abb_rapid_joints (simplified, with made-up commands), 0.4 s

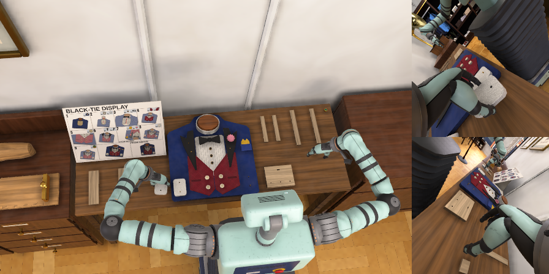R joints 21 77 -10 106 137 -91 -28, 399 -337 1000, -1 0 -100, 21 98 0, 40, tips 13 3 104, 12 76 105, 6 36 63. L joints 33 91 -47 103 150 -76 -70, 355 361 924, 0 -1 -100, 13 99 -1, 35, tips 13 -6 105, 13 -71 106, 6 -36 54. Torso joints 281. Base. Camera -230 284 2761, 40 -7 -91, -11 -99 3
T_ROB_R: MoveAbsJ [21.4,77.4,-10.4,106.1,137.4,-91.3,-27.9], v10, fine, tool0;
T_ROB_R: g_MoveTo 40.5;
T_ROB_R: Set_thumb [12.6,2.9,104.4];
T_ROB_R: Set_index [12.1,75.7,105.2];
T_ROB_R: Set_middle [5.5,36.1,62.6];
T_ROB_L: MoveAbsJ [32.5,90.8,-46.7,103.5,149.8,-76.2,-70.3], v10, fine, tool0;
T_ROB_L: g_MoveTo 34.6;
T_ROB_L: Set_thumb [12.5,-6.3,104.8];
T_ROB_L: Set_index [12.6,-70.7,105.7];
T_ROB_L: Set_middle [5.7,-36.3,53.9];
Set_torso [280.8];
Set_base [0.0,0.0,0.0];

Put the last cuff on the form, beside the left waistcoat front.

T_ROB_R: g_MoveTo 40.6;
T_ROB_R: Set_thumb [12.7,2.8,104.4];
T_ROB_R: Set_index [12.1,76.4,105.4];
T_ROB_R: Set_middle [5.6,36.2,61.8];
T_ROB_L: MoveAbsJ [37.3,87.9,-48.9,112.9,141.2,-68.3,-58.5], v200, fine, tool0;
T_ROB_L: g_MoveTo 19.9;
T_ROB_L: Set_thumb [12.7,-14.0,104.7];
T_ROB_L: Set_index [13.1,-64.2,105.6];
T_ROB_L: Set_middle [5.7,-37.3,53.0];
